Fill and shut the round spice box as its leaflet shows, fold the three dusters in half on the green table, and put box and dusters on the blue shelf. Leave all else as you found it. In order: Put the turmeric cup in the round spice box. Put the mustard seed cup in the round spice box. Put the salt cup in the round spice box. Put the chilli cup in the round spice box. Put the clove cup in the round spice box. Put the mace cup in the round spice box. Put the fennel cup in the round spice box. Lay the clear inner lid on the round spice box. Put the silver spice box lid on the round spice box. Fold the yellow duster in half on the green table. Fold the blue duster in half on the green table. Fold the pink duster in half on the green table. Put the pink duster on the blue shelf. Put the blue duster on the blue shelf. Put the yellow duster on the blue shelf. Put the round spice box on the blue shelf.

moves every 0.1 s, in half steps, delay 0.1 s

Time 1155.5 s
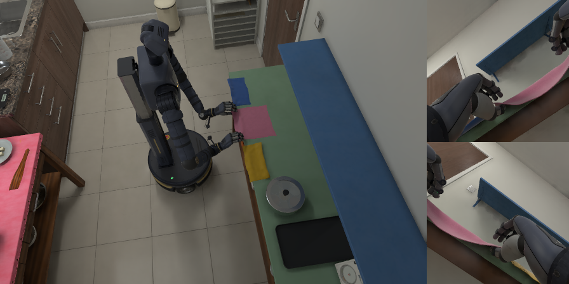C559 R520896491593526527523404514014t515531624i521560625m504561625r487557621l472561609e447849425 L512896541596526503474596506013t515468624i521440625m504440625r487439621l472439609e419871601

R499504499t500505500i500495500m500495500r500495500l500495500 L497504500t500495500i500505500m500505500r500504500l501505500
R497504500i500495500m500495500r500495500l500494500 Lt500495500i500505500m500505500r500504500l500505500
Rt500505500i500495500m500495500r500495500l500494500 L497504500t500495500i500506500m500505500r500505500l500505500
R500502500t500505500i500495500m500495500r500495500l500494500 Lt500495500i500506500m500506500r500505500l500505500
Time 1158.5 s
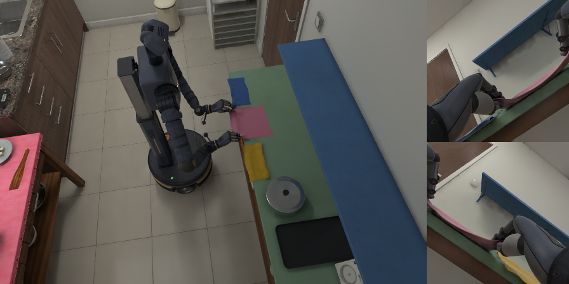C559 R514891489586544525541410516000t514541625i521551626m503549625r487547622l473549610e445838415 L507891540590544502456590504000t515460625i522451625m504451626r487454622l472451609e409872607

R487480498494500524500 L486480499494500524500
R485480498496500522500m501495497 L487480498497500524500
R486480496497500524500 L487480498497500524500
R487482498497500524500 L487482498496500522500
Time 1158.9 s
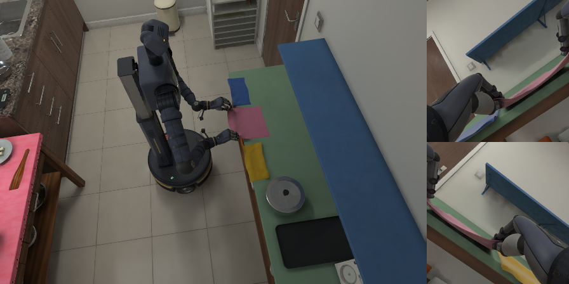C559 R511887489577560524557420519000t514541625i521551626m504549625r487547622l473549610e444830409 L503887540580560500440580501000t515460625i522450625m504451626r487454622l472451609e403872606

R489482499497500524500 L487482498496500522500
R489480499496500525500 L489480499497498524500
R489480497494500524500 L489480499496500525500
R489482497496500522500 L487482498496500525500
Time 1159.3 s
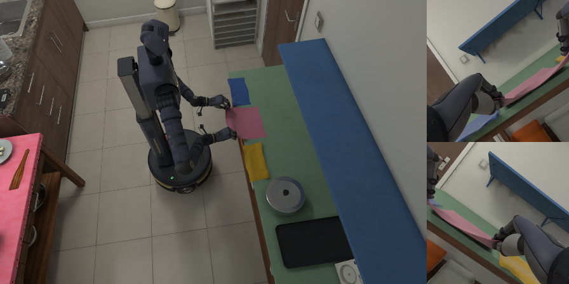C559 R508883488564573522570432521000t514541625i521551626m504549625r487547622l473549610e444822405 L500883540568573499427568499000t515460625i522450625m504451626r487454622l472451609e400872604

R490484498497500521500 L489484499497500521500
R490486498498500518500 L492486500498500518500
R492488500498500515500 L492488500498500515500
R493490498498500513500 L493490498498500513500
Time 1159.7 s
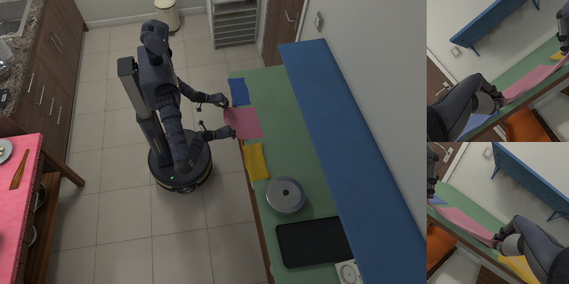C559 R505881488553583520580444522000t514542625i521552626m504549625r487547622l473549610e445816403 L498881539556583496417556498000t515460625i522450626m504451626r487454622l472451609e401873602

R494492500498500510500 L494494500498500510500
R497494500498500507500 L497494500498500507500
hold
hold
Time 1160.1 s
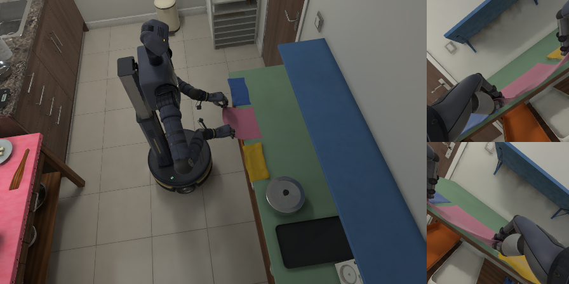C559 R504879488547586519583449523000t514542625i521552626m504549625r487547622l473549610e445813403 L496879539550586495414550497000t515460625i522450626m504451626r487454622l472451609e401873601

hold
R497500500 L497500500
R493500498 L494500500
R490500498 L492502500
R487502498 L489502499
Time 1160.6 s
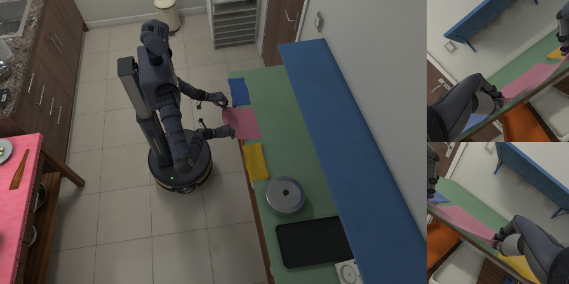C559 R503879487547586519583450523000t514542625i521552626m504549625r487547622l473549610e445813402 L496879539550586495414550497000t515460625i522450626m504451626r487454622l472451609e401873601

R487502498 L487502498
R487502498 L487500498
R490502498 L492500500
R493500498 L494500500
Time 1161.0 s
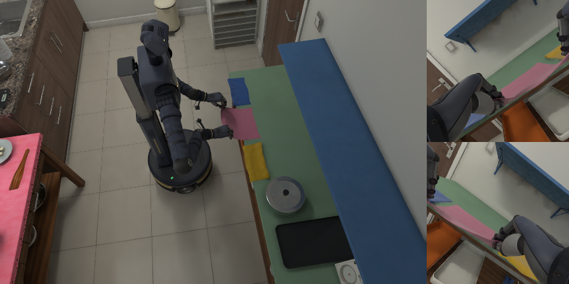C559 R500880487547586519583449523000t514542625i521552626m504549625r487547622l473549610e444813402 L493880538550586495414550497000t515460625i522450626m504451626r487454622l472451609e399873601

R499498499500500503500 L500498500500500503500
R503496500500500506500 L504496502
R510492502500500506500 L510492502500500506500
R513488502498500507500 L513490502500500508500
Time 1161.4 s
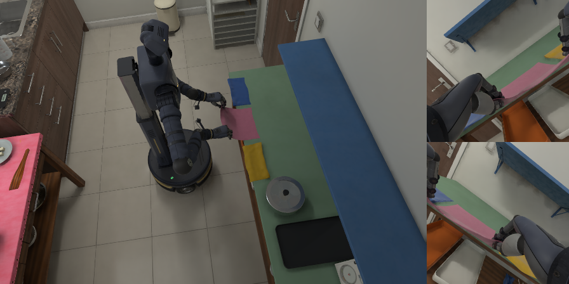C559 R501879487545587519584452523000t514542625i521552626m504549625r487547622l473549610e445811402 L493879539549587495413549497000t515460625i522450626m504451626r487454622l472451609e400873600

R515486502497500508500 L515486502500498508500
R520484504498500510500 L518484502498498510500
R522482504498500513500 L522480504498500513500e539502489
R525480504499500514500 L525480504499500514500
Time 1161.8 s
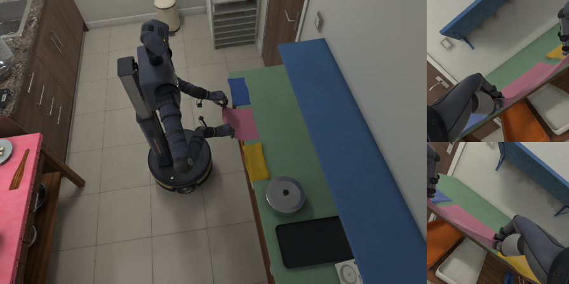C559 R504876487539590518588458523000t514542625i521552626m504549625r487547622l473549610e446809402 L497876539542590495409542496000t515460625i522450626m504451626r487454622l472451609e406873598

R528480504499500514500 L527480506498500515500
R530482503498500515500 L528482504498500515500
R530484503496500514500 L528484504496500514500e557492497
R529486506496500514500 L531486505496500514500e569488514
